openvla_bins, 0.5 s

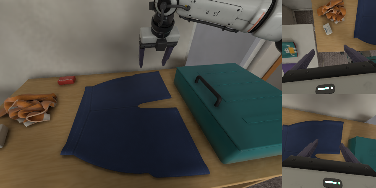R 52 -141 526, -7 39 92, 99 -11 12, 95. L -535 -3 158, 0 75 66, 97 -16 19, 128. Base. Head -14 41. Camera 1178, 0 -75 -66

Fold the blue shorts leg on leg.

143 110 195 159 128 136 166 128 128 128 128 128 128 255 128 128 128 128 128
